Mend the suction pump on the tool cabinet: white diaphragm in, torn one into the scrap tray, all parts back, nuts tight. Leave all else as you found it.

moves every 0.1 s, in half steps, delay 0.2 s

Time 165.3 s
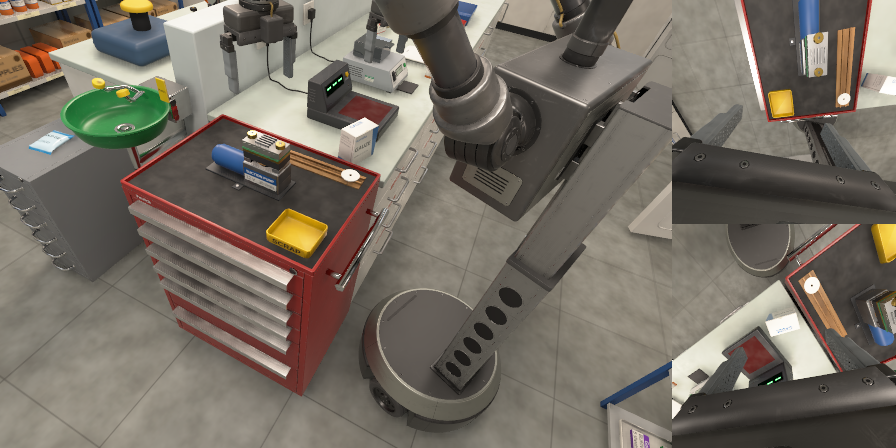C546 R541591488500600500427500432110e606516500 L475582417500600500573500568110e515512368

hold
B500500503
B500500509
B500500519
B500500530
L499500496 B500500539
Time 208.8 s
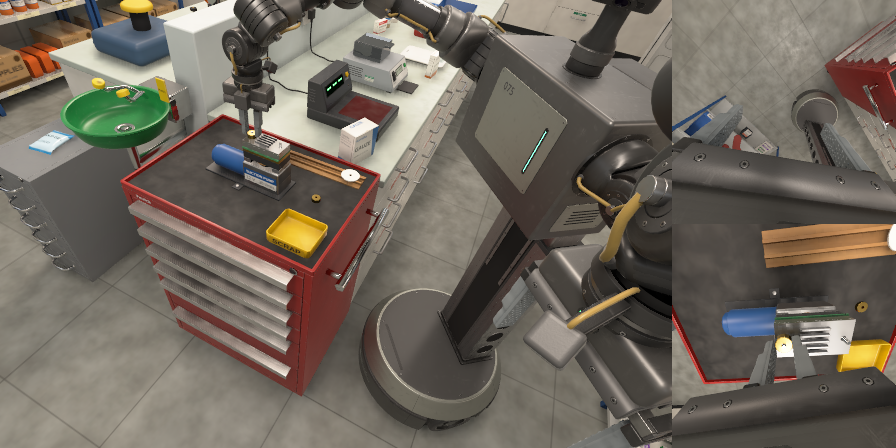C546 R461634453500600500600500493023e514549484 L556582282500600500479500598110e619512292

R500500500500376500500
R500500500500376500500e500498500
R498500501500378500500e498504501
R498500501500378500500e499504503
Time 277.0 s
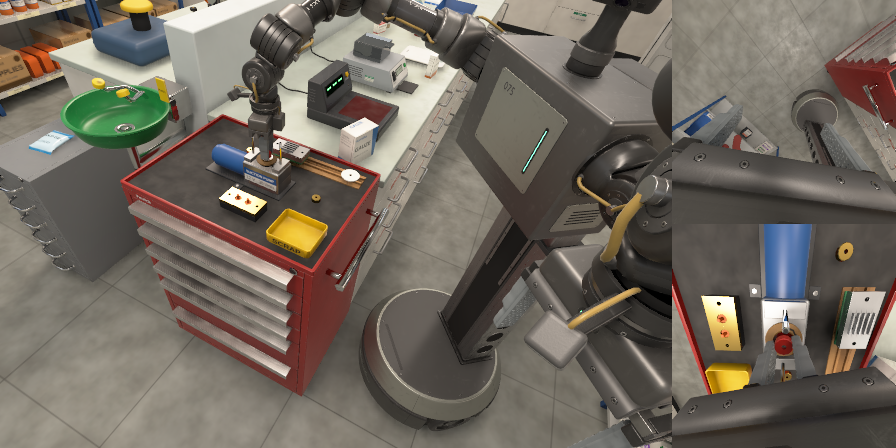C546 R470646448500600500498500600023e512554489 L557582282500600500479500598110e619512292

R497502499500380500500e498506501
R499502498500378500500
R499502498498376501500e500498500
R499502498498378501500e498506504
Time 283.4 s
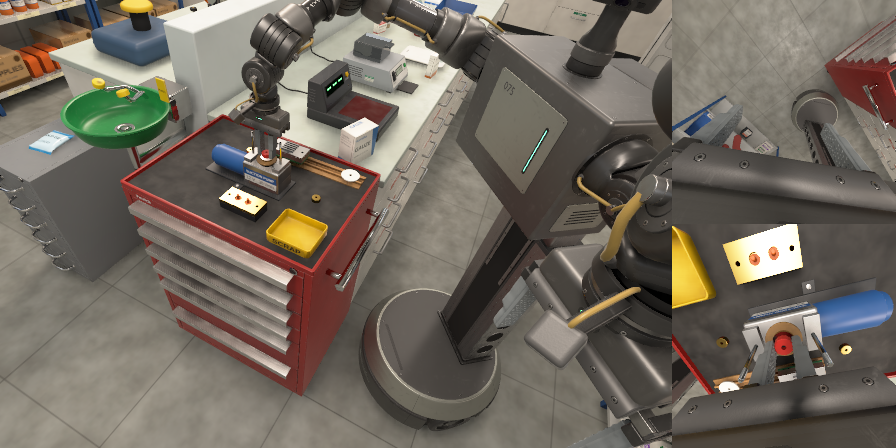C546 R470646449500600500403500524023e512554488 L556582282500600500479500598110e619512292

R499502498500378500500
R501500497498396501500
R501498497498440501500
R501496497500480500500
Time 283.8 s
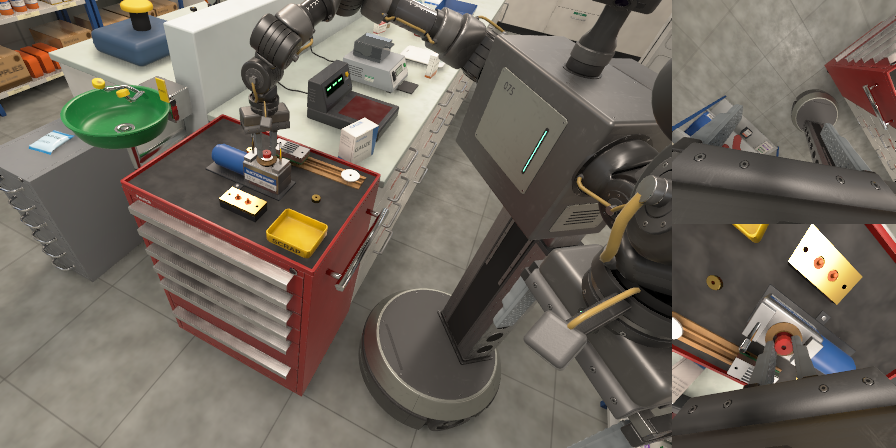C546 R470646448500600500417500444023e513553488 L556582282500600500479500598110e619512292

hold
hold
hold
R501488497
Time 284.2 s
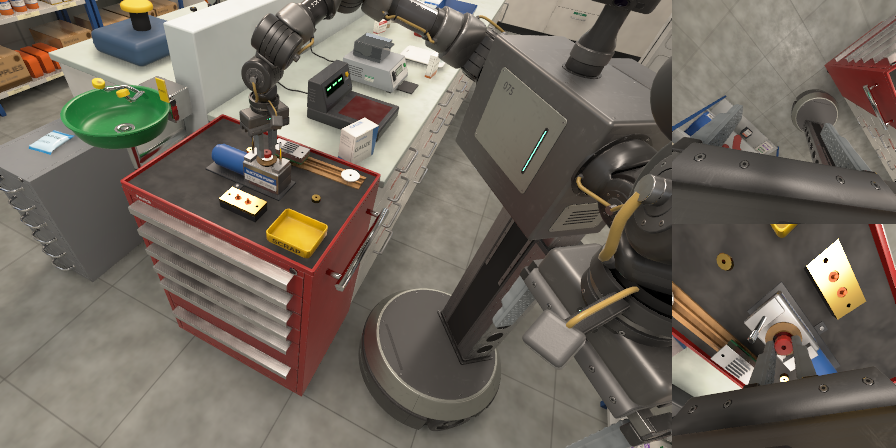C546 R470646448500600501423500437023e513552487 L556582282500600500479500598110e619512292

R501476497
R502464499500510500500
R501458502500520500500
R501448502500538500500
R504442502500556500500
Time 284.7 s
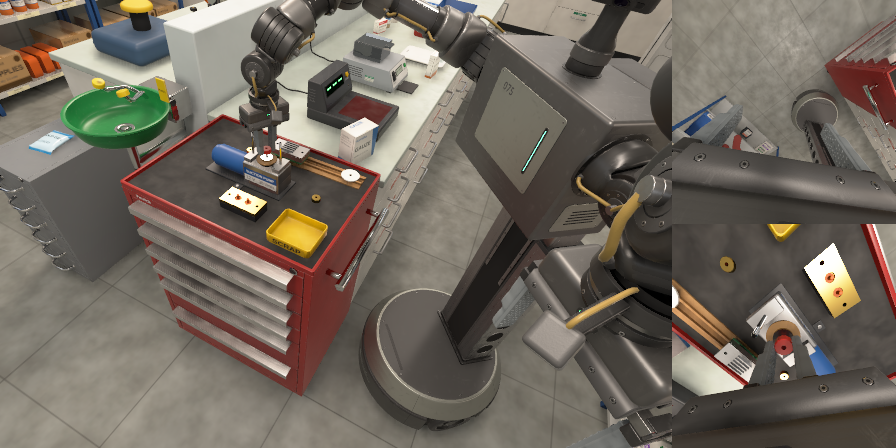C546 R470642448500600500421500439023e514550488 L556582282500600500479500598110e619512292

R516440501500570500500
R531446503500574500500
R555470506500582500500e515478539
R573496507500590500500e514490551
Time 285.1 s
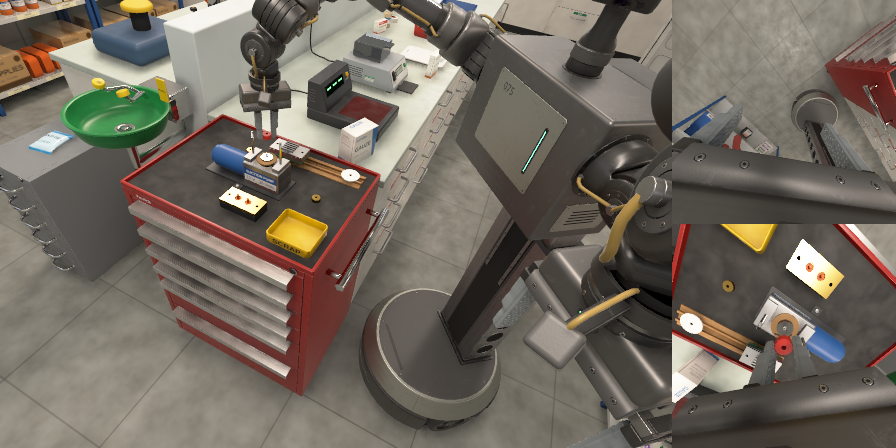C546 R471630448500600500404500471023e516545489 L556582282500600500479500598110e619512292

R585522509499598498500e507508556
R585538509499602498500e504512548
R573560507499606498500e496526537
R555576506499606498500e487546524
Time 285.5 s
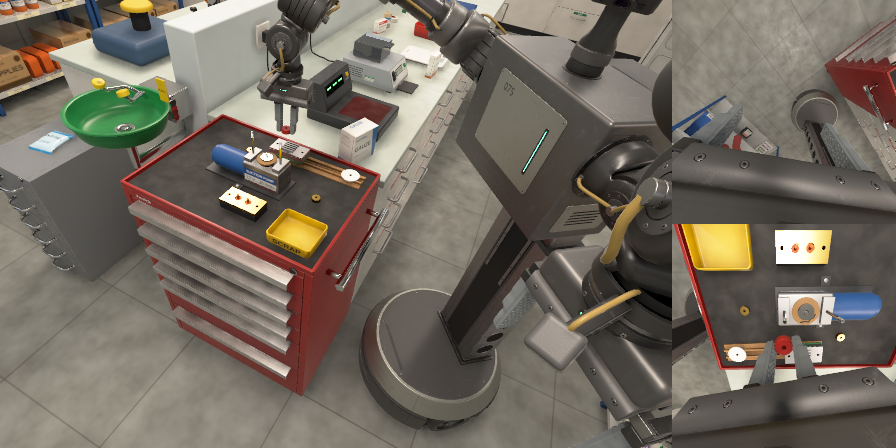C546 R485628449499600500405499532023e518543499 L557582282500600500479500598110e619512292

R531588503499606498500
R513594501500602500500
R504594499500578500500
R503588501500550500500
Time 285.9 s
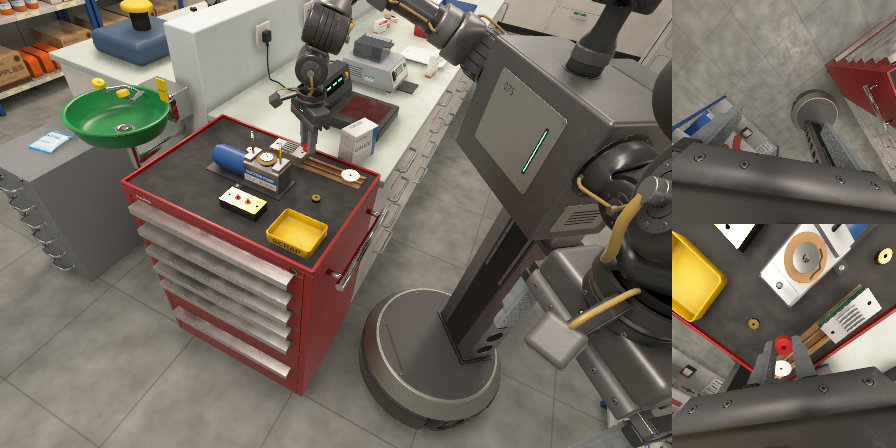C546 R497643451500600500454500589023e516552505 L557582282500600500479500598110e619512292

R501572502500524500500
R500556500
R500542500
R500532500
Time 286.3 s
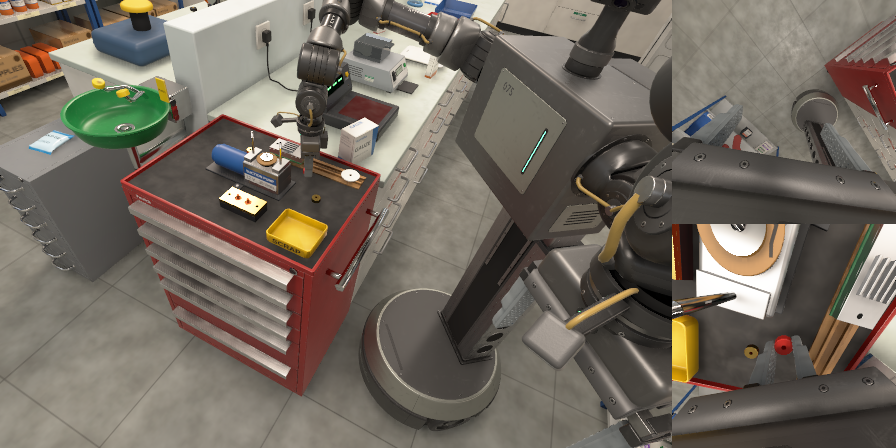C546 R497662451500600500493500600023e512567503 L556582282500600500479500598110e619512292

R500526500
R500522500500500500511
R501514502
hold
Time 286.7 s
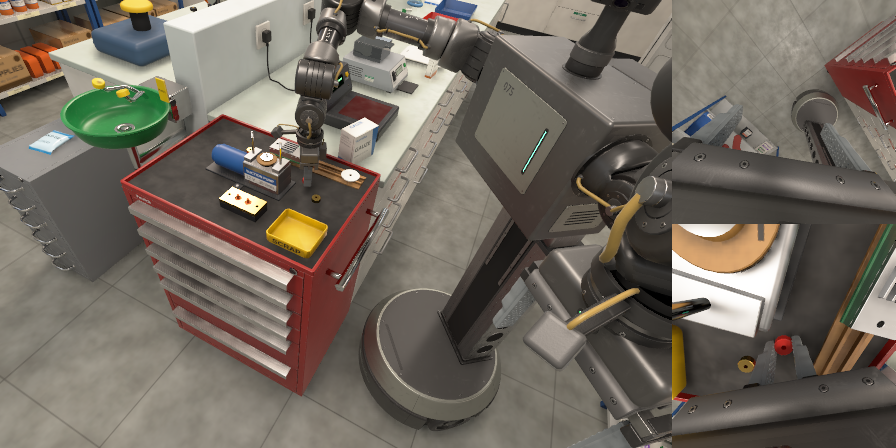C546 R497668451500600500493500600023e511571503 L556582282500600500479500598110e619512292

hold
hold
hold
R500480500
R500458500
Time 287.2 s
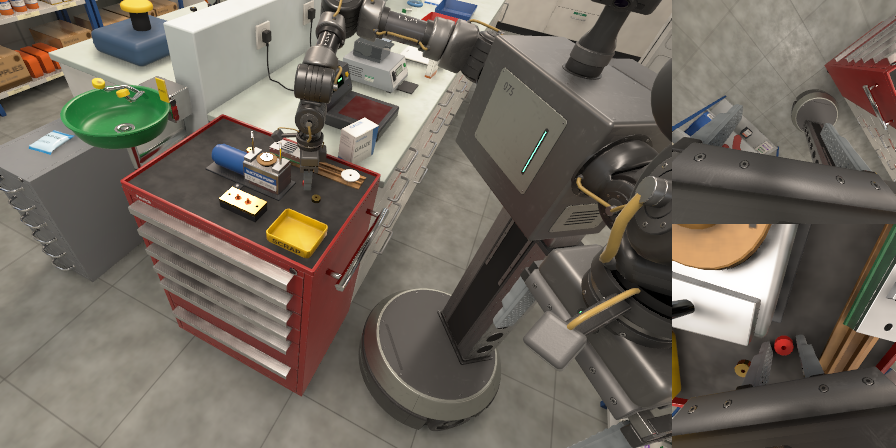C546 R498670451500600500493500600034e511572503 L556582282500600500479500598110e619512292

R499430498500508500500
R502412499500514500512
R502398499500518500500e519424506
R498394501500520500500e525412505
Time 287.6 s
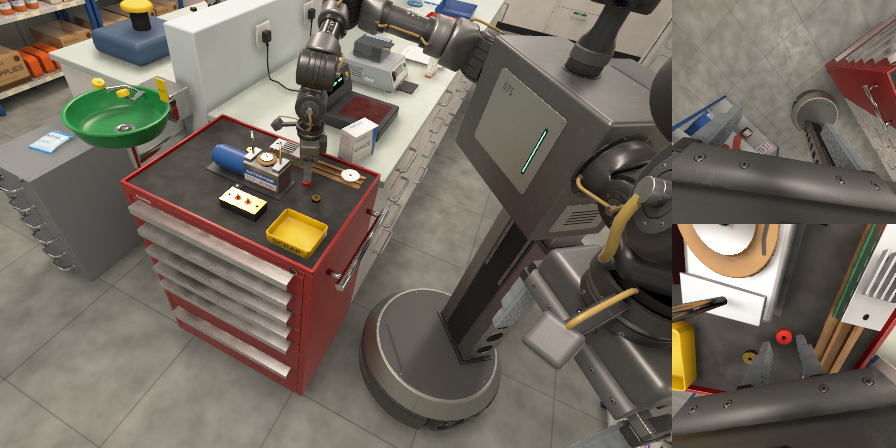C546 R497657451500600500498500600034e513564505 L556582282500600500479500598110e619512292

R490394500500522500500e526418499
R479400498502522499500e528420488
R452412494502522499500e521434474
R427430493500522500500e510456462
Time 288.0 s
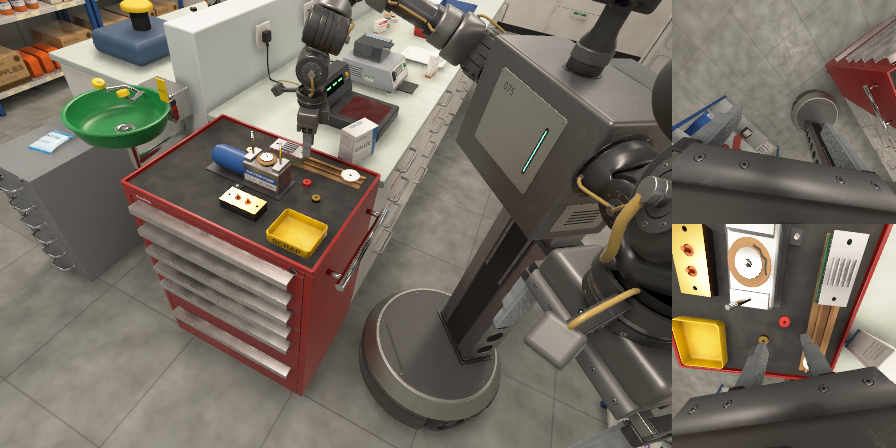C546 R495636451500600500513500599046e518547504 L556582282500600500479500598110e619512292

R411454491500520500500
R404476491500520500500
R419510493500518500500
R441540495500518500500
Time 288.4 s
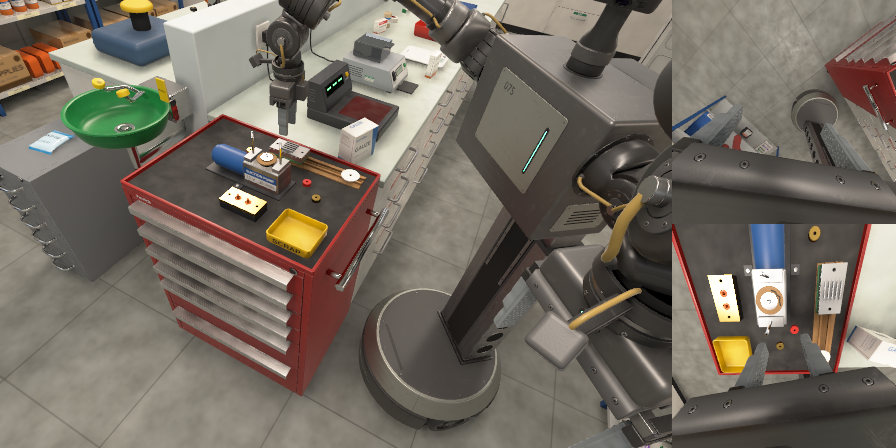C546 R481625449500600500526500596046e519541498 L557582282500600500479500598110e619512292

R469568497501518502500
R488584501501516502500
R498580501500514500500
R498564501500510500500
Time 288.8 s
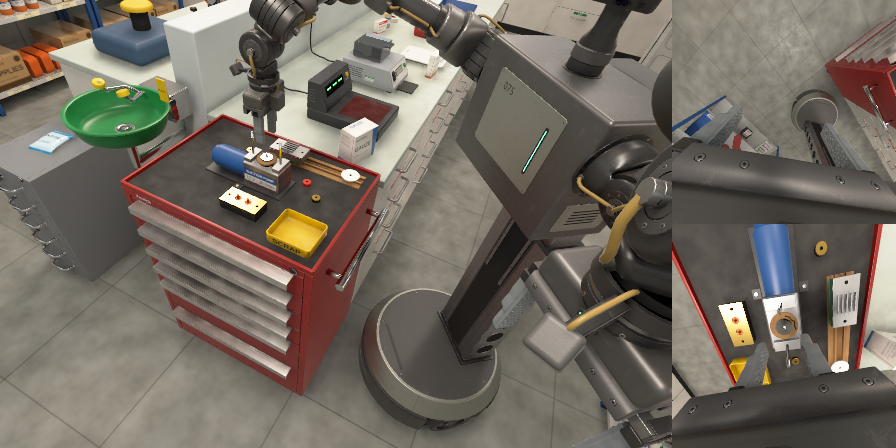C546 R470636448500600500540500592046e514551489 L556582282500600500479500598110e619512292

R500546500
R500536500
R503522501
hold
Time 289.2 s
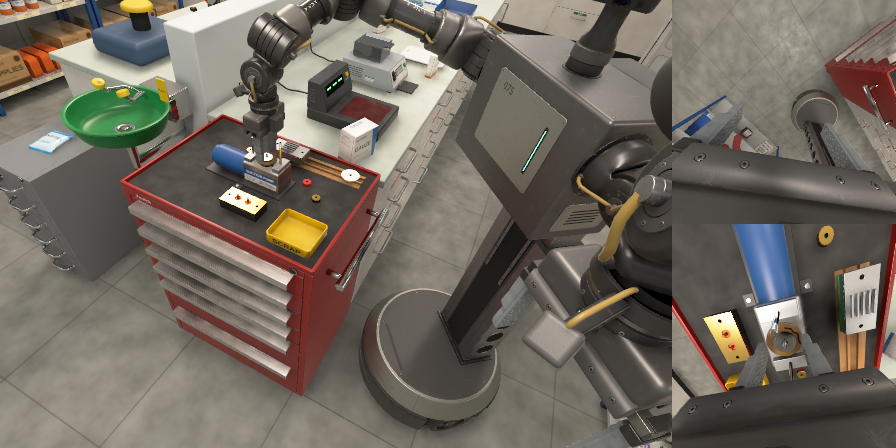C546 R470647448501600500544499590046e512557489 L556582282500600500479500598110e619512292

R500500500
R500500500498500501460
R500500500500500500460
R500500500500500500460
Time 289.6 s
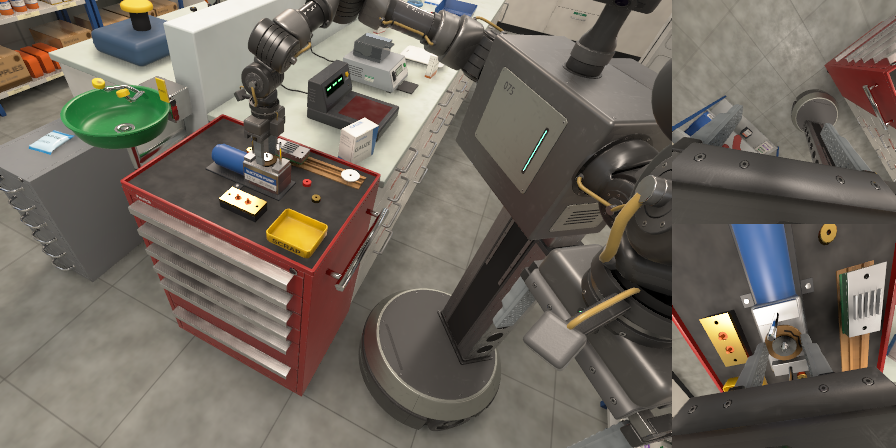C546 R470648448500600500544500590046e511559489 L556582282500600500479500598110e619512292

R500500500500500500468
hold
hold
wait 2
R500490500
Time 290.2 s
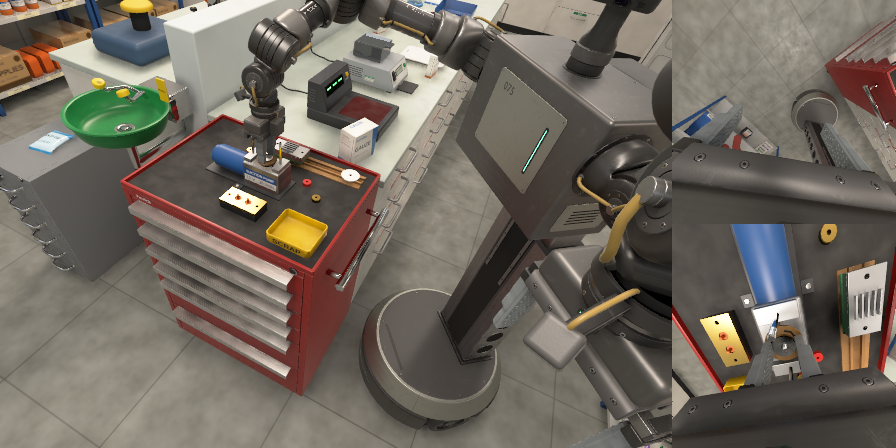C546 R470648448500600500544500590031e511559490 L556582282500600500479500598110e619512292

R500480500
R502470499
R502462499
R500452500500506500500
R500446500500512500500
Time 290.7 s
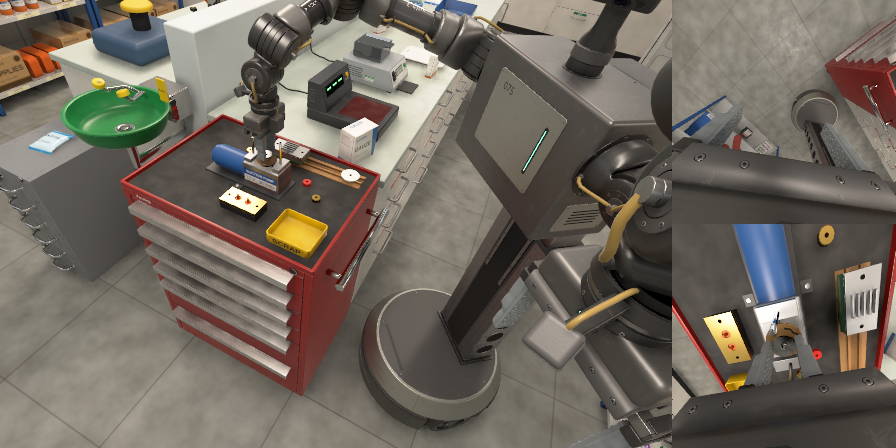C546 R470645448500600500544500590031e512557490 L556582282500600500479500598110e619512292

R503440498500518500500e516454491
R507436493500522500500e518450487
R518442480500524500500e515460487
R529460465500524500500e511470485
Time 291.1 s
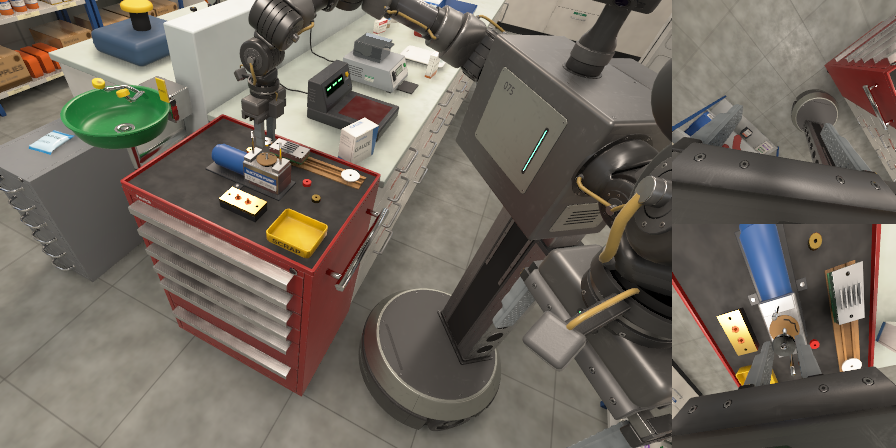C546 R470634448500600500551500586031e514550490 L556582282500600500479500598110e619512292

R543488450502528499500e507480478
R553512439502530499500e500496476
R557532431499534498500e493516476
R557546431499536498500
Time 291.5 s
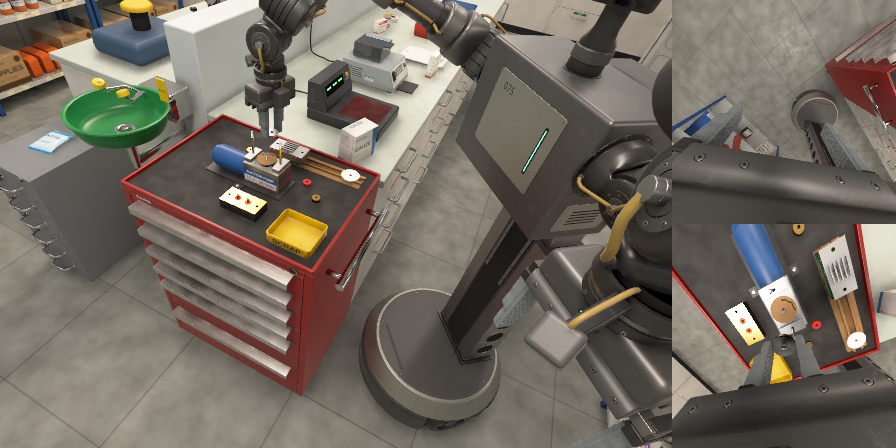C546 R476626441500600500566500575031e517543486 L556582282500600500479500598110e619512292

R546566446500536500500
R533580463500536500500
R518596480498538501500
R505602494498538501500
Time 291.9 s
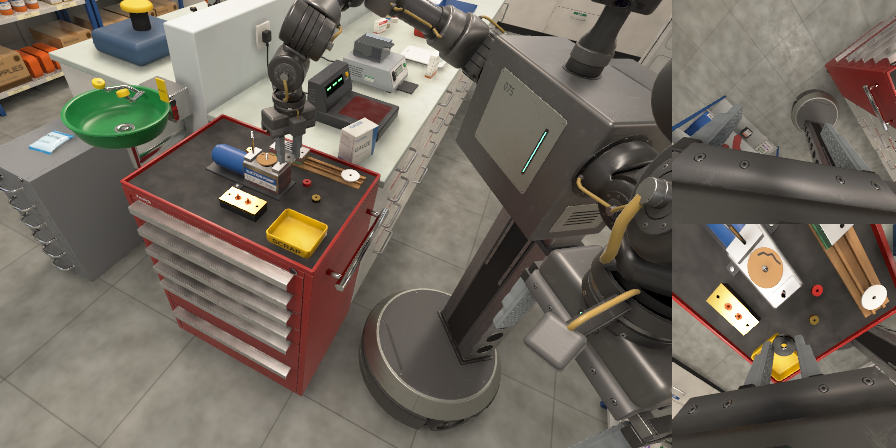C546 R487635428500600501582500557031e514548480 L556582282500600500479500598110e619512292

R500594500500534500500
R501580502500528500500
R500560500500522500500e492540496
R500544500498516501500e495530496
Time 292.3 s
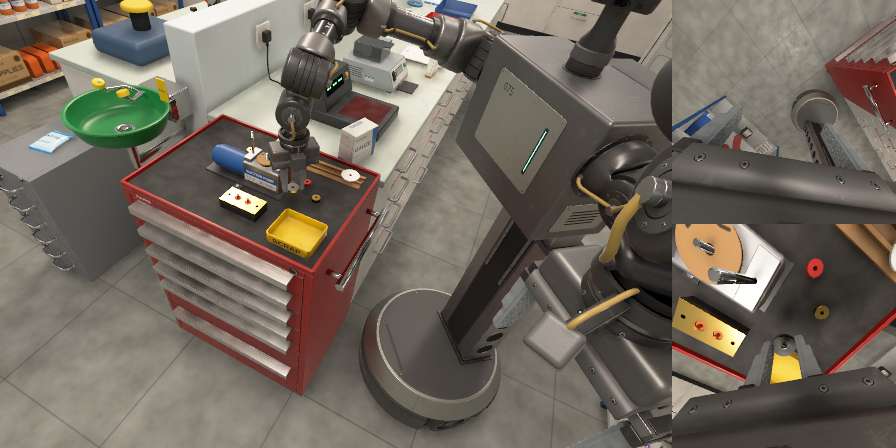C546 R489655426500600500594500534031e510563478 L556582282500600500479500598110e619512292

R500534500498510501500e497520499
R501530502500506500500e498520497
R500522500
R500520500500500500515
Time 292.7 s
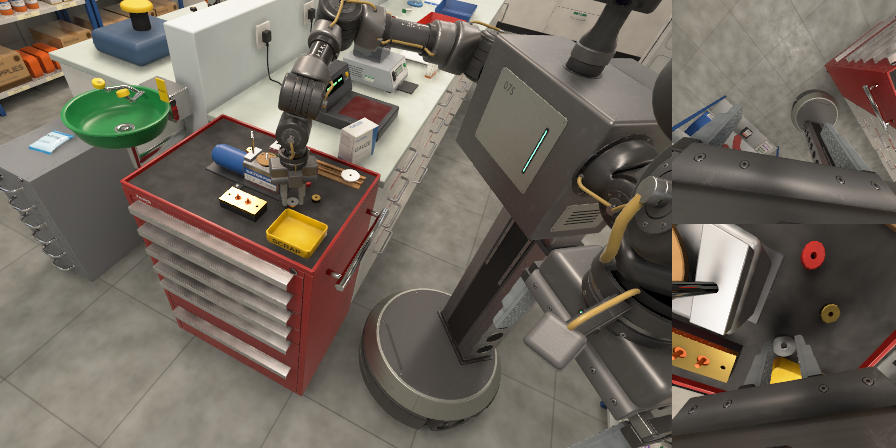C546 R489667426500600500598500521031e508571477 L556582282500600500479500598110e619512292

R500512500
hold
R501500502
hold
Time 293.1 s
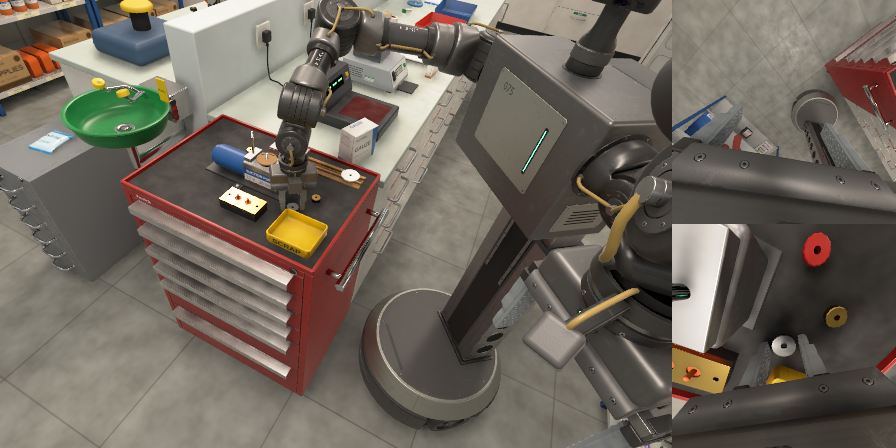C546 R489670425500600500598500521045e508573477 L556582282500600500479500598110e619512292

hold
hold
R500480500
R500458500500500500522
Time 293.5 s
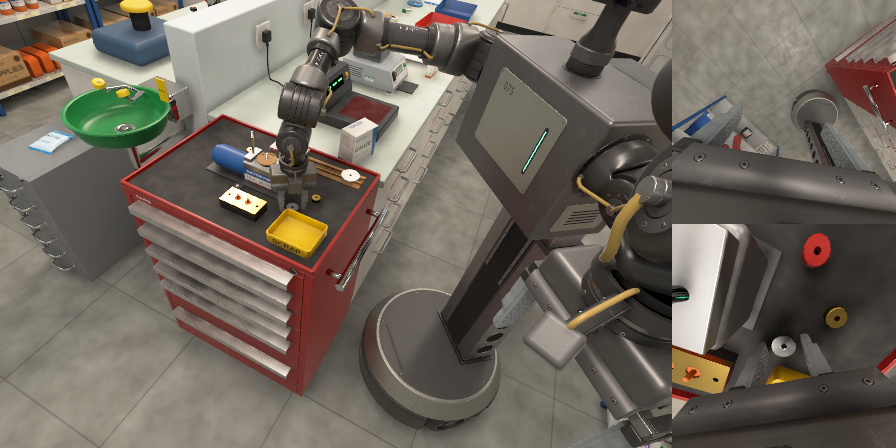C546 R489670426500600500598500521046e508574477 L556582282500600500479500598110e619512292

R500432500500498500500
R498414501500492500500
R492404510500472500500
R483404521500452500500
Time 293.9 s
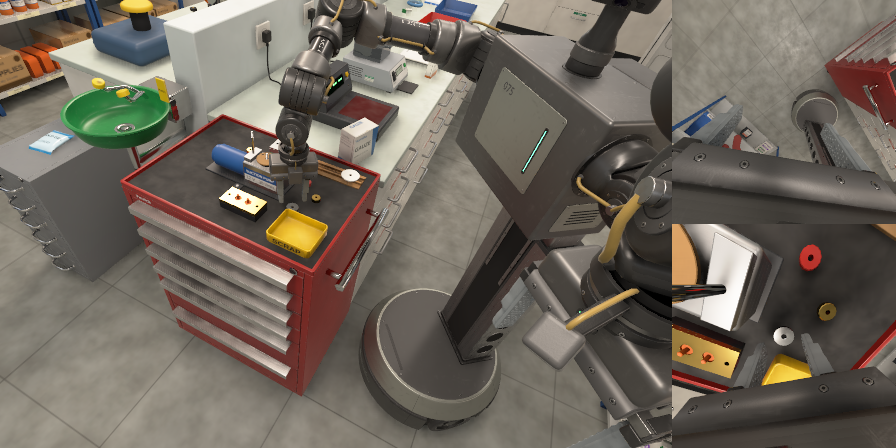C546 R489660426500600500598500522055e509569478 L556582282500600500479500598110e619512292

R467422540500440500500e519434523
R451442559500438500500
R438462572500438500500
R438478575502442499500
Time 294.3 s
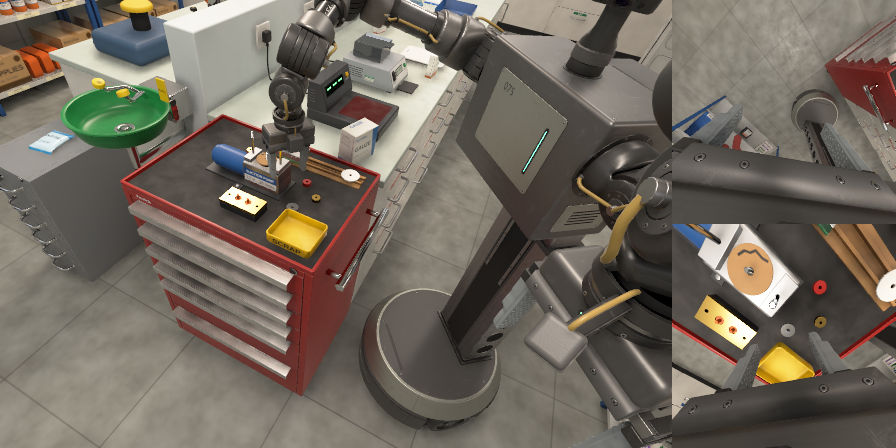C546 R484642431500600500584500553068e512555482 L557582282500600500479500598110e619512292

R447504564502448499500
R460528547500454500500
R476544529500464500500
R487546514501476502500
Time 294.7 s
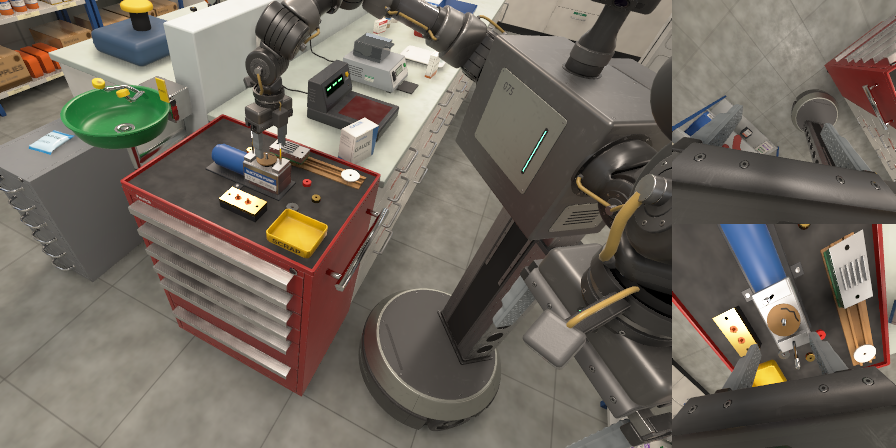C546 R472641446501600500554500584068e513551488 L556582282500600500479500598110e619512292

R495540503501488502500e491532504
R500534500498496501482
R500520500
R501508502500500500500
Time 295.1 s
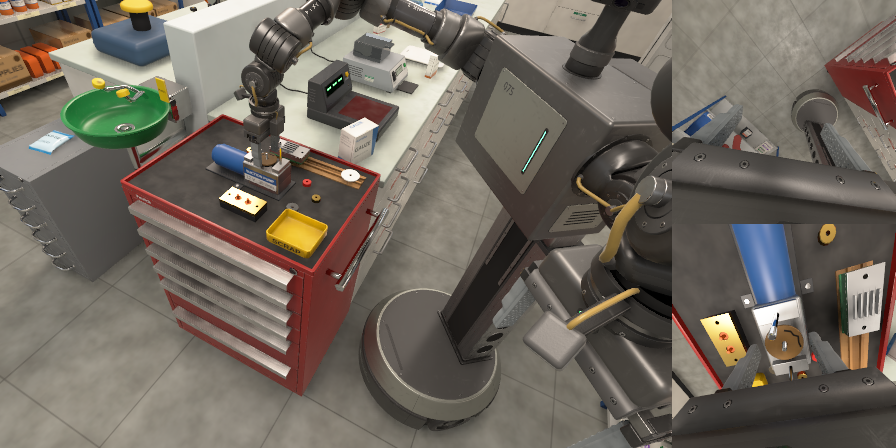C546 R470649448500600500544500590068e512556488 L556582282500600500479500598110e619512292

hold
R502500499
hold
R500500500500500500496
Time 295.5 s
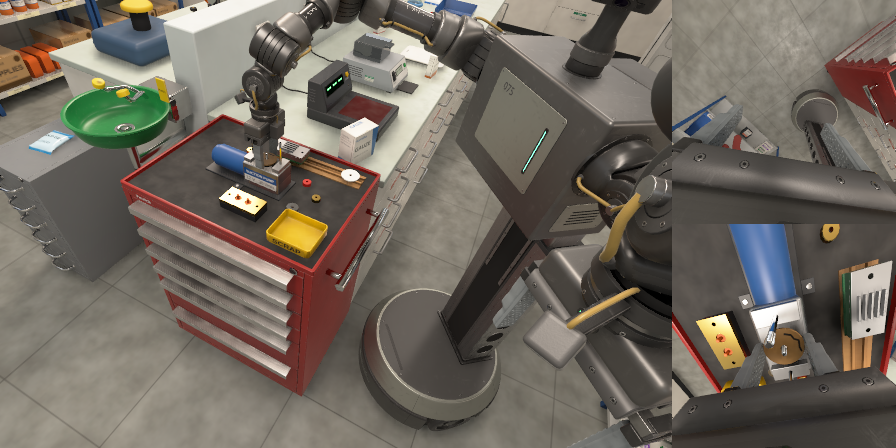C546 R470651448500600500544500590053e511558489 L556582282500600500479500598110e619512292

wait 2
R500490500
R500478500
R500466500
R500458500500504500500
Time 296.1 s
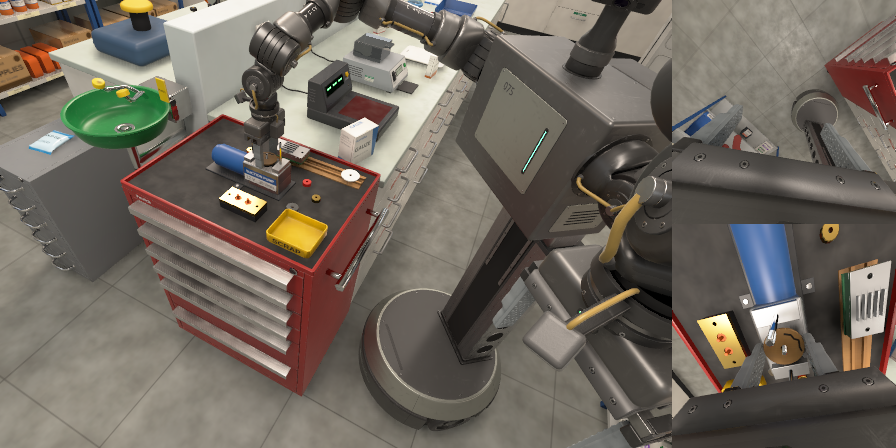C546 R470649448500600500544500590053e511558489 L556582282500600500479500598110e619512292

R500450500500518500500
R500442500500536500500
R501432502500562500500
R500424500500582500500e515456494
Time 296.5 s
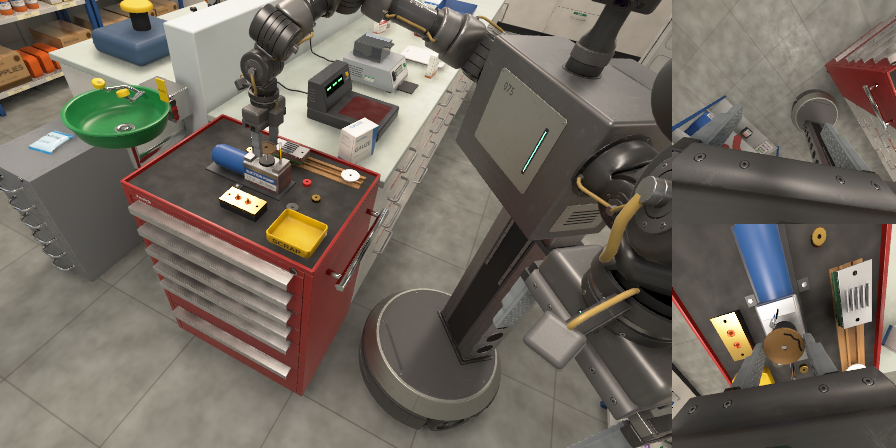C546 R470640448500600500552500586053e513553489 L556582282500600500479500598110e619512292

R502424499502588499500e522444482
R504432492502582499500e521450481
R511462480500568500500e515468483
R516488470500554500500e506486484
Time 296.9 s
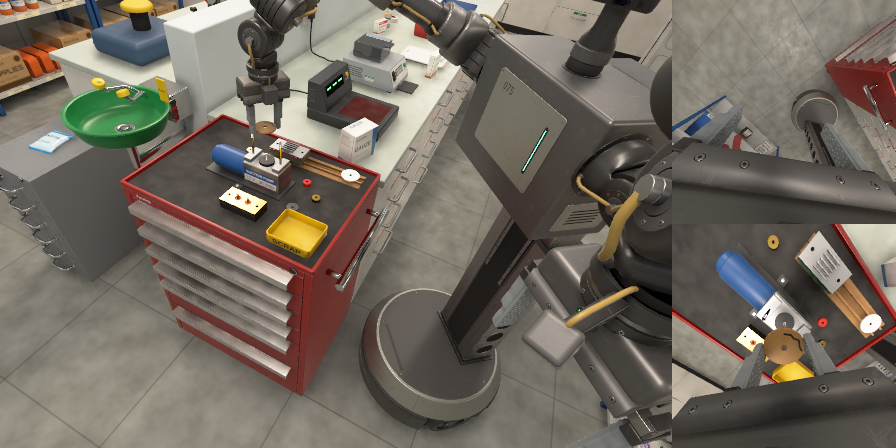C546 R471624448500600500592500539053e517542487 L556582282500600500479500598110e619512292

R520518459500532500500e496506481
R525534448
R527542445
R527540445
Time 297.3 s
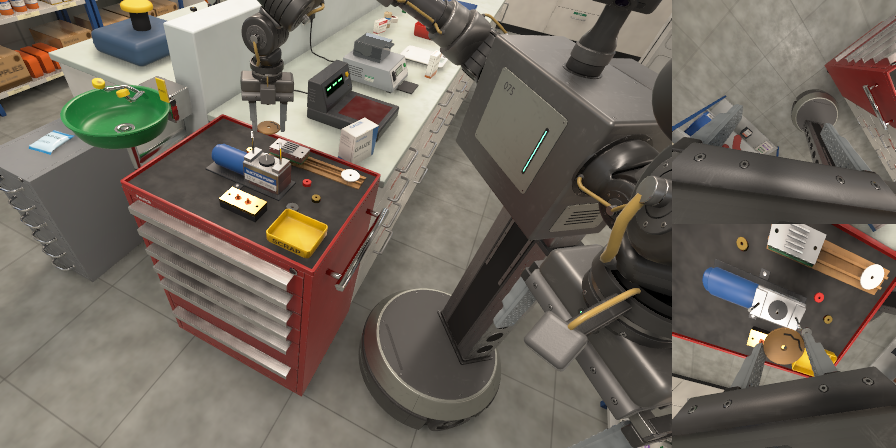C546 R475625440500600500599500514053e517542483 L556582282500600500479500598110e619512292

R529540443
R528540446
R528540446
R527540447
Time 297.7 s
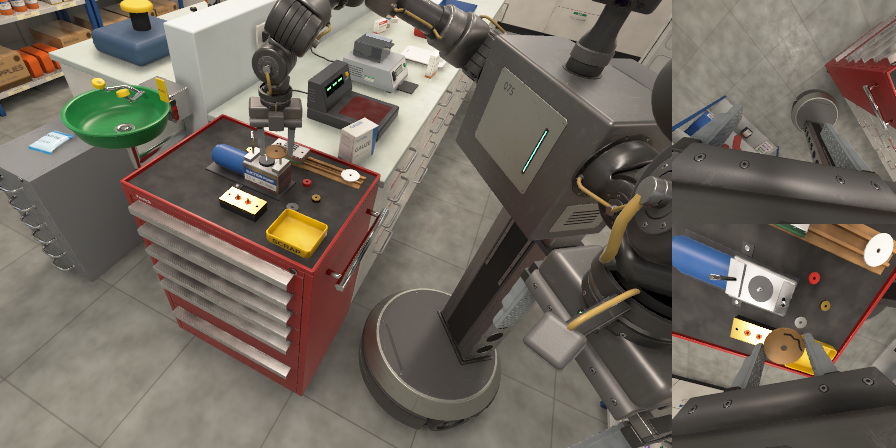C546 R479632429500600500599500514053e515546479 L556582282500600500479500598110e619512292

R527540445
R527540445
R528540446500502500500e498524455
R528540446e500526454
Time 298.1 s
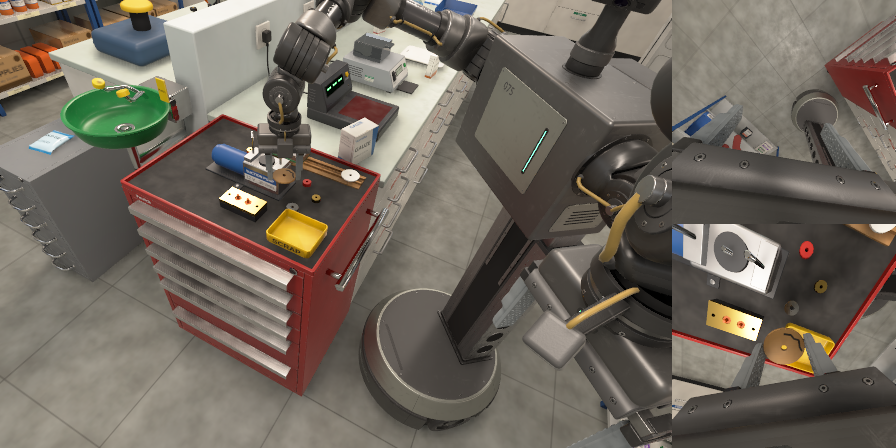C546 R486642417500600500599500514053e513553469 L556582282500600500479500598110e619512292

R528542446e501528453
R527542447e503528452
R522540458
R514538468
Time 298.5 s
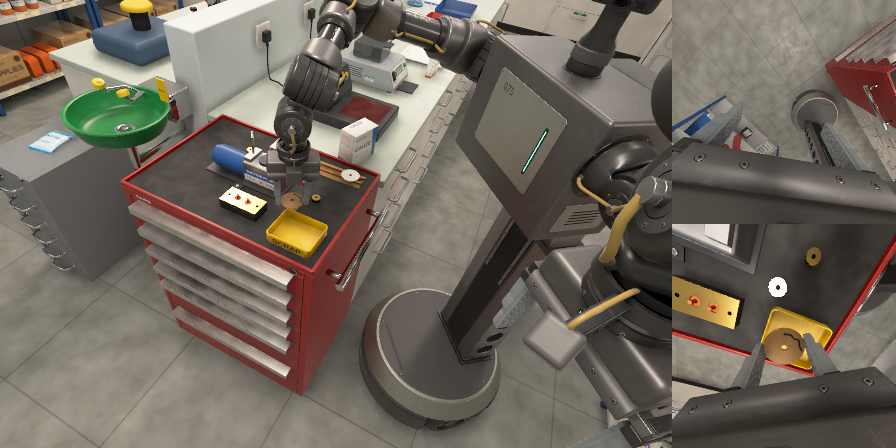C546 R491650407500600500599500513053e513558461 L556582282500600500479500598110e619512292

R509536482
R506530491e495532493
R503520498
hold
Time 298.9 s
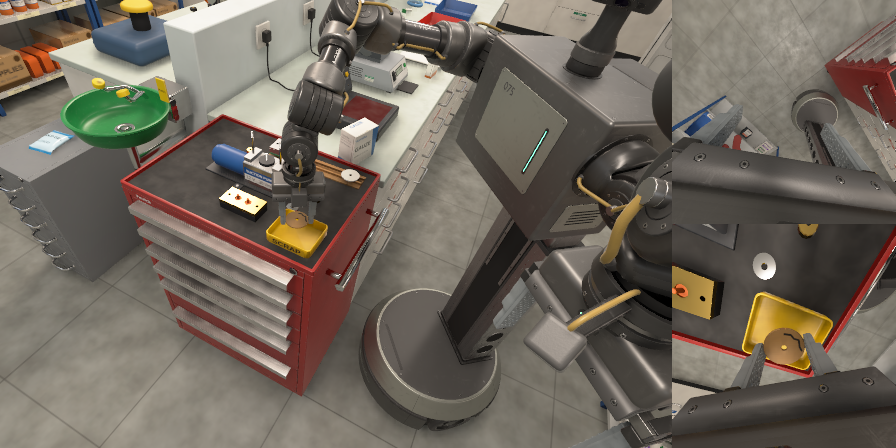C546 R494658401500600500599500513053e514563454 L556582282500600500479500598110e619512292

hold
hold
R500514500
R500530500
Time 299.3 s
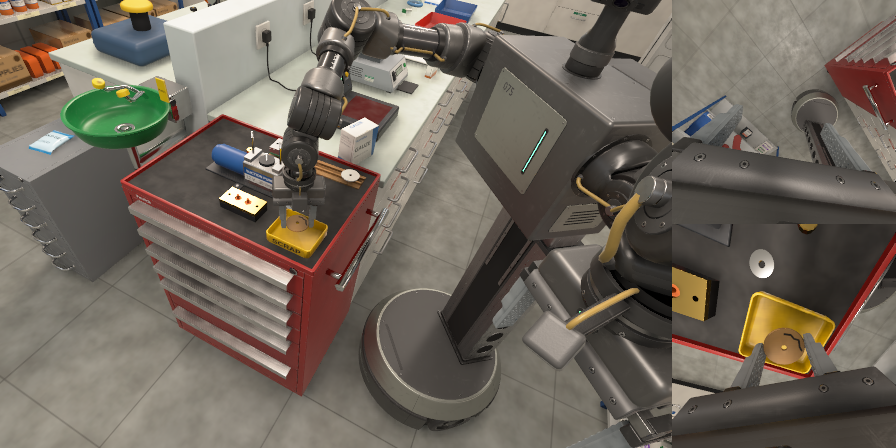C546 R494659400500600500599500513053e513566454 L556582282500600500479500598110e619512292

R500536500
R500532500
R500528500
R500522500500500500510
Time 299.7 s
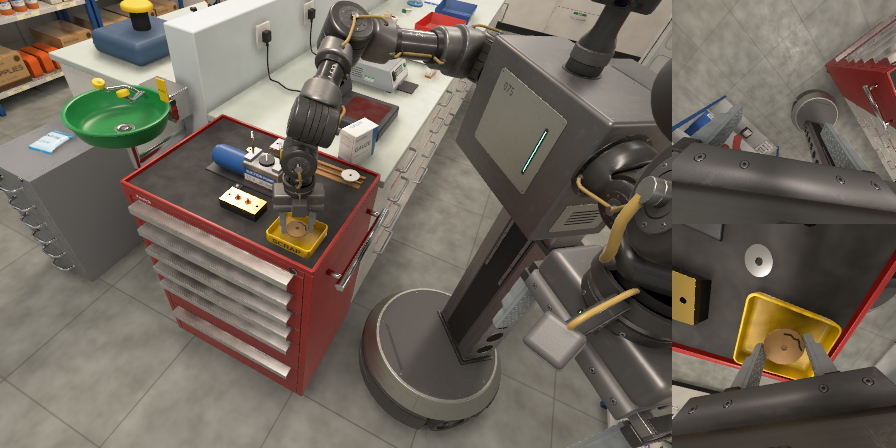C546 R494666400500600500599500513053e513571453 L556582282500600500479500598110e619512292

R501514502500500500509
hold
hold
hold
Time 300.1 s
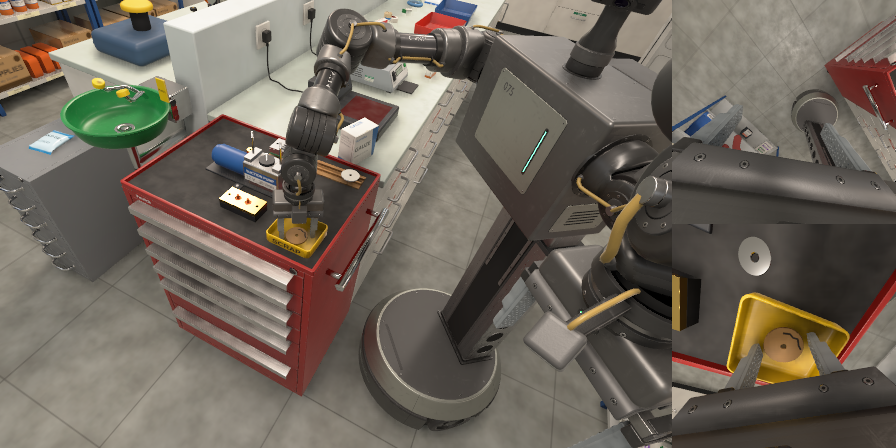C546 R494669400500600500599500513062e512573453 L556582282500600500479500598110e619512292

hold
R500480500
R500460500
R499440503500496500500
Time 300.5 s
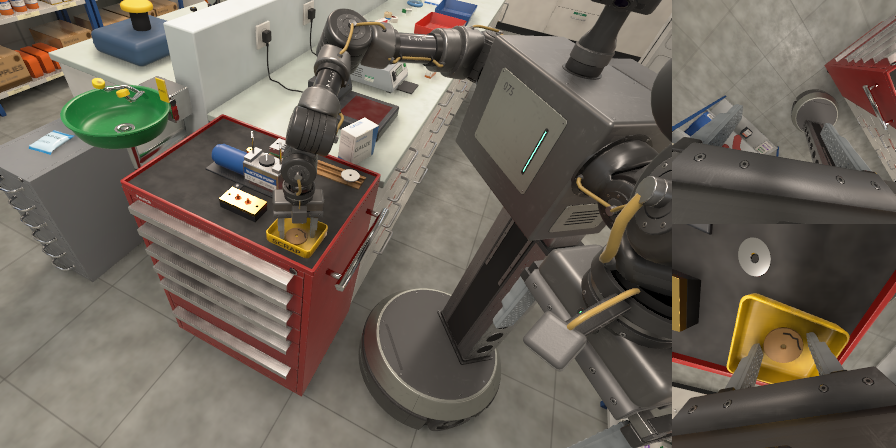C546 R494668400500600500599500513062e512573453 L556582282500600500479500598110e619512292

R506432508500490500500
R517432527500480500500e502440535
R528442551500470500505e499440559
R541466576500462500500e495454581
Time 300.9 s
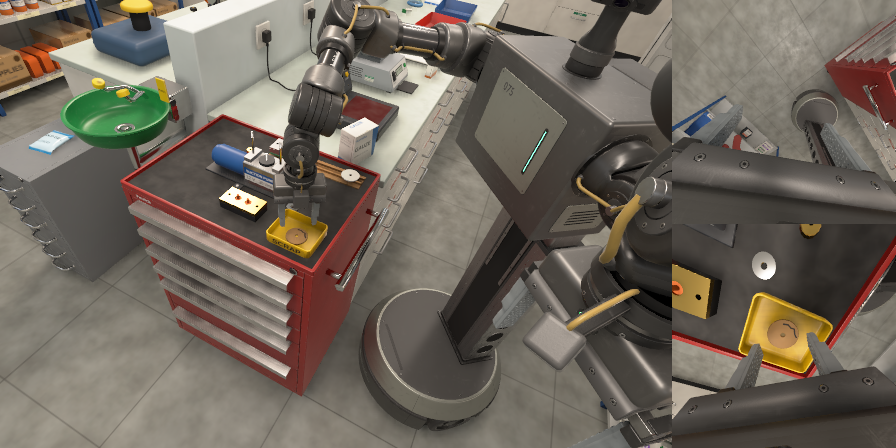C546 R495656401500600500598500518062e513566455 L556582282500600500479500598110e619512292

R550488589500460500500
R553500597501458497500
R555502596501458497500
R555502596502458499500
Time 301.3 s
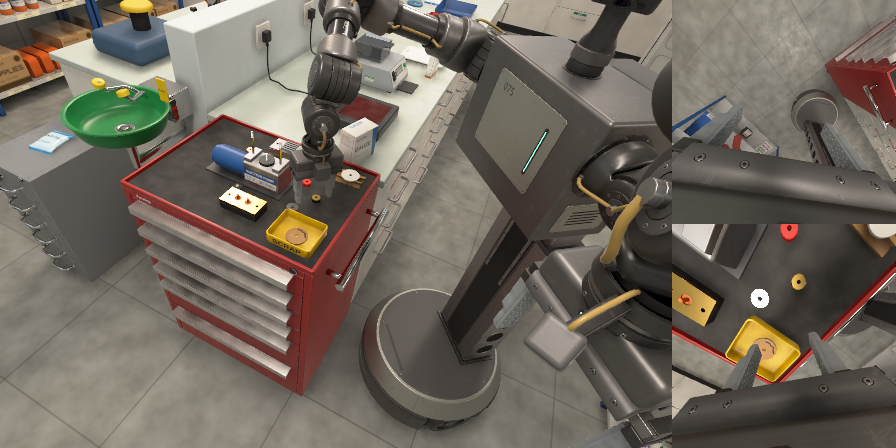C546 R505650420500600500588500547067e512556476 L556582282500600500479500598110e619512292

R556502595500458500500
R555504596500458500500e512490584
R555504596502458499500
R551506591502460499500
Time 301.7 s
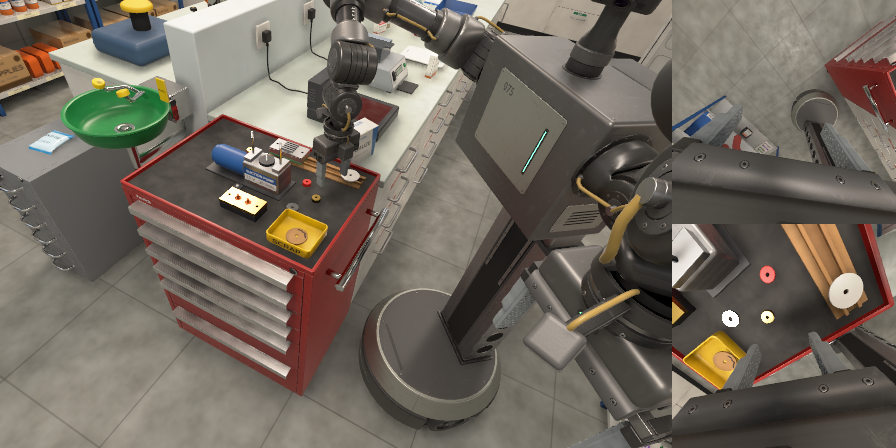C546 R515651437499600499573501569067e513554490 L556582282500600500479500598110e619512292

R548512583502462499500
R538522569502468499500
R526530545502476499500
R515534526500484500500
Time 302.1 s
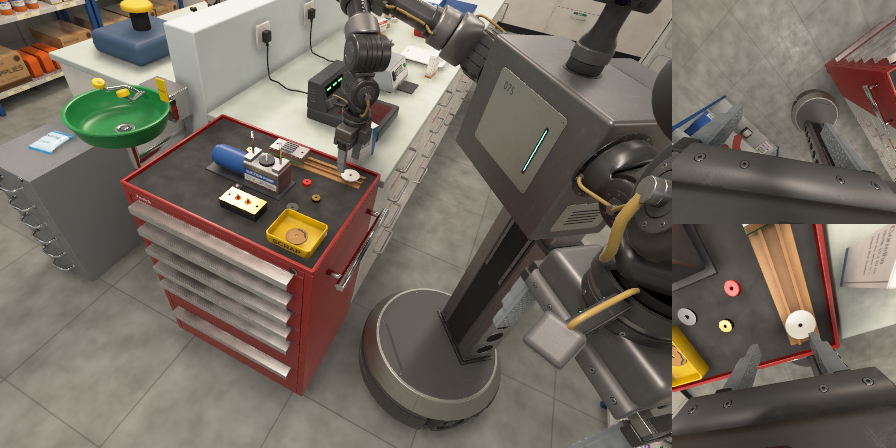C546 R526653457499600500548500588067e516555509 L556582282500600500479500598110e619512292

R506532513500492500500
R502520506
R501508502
R500500500500500500500
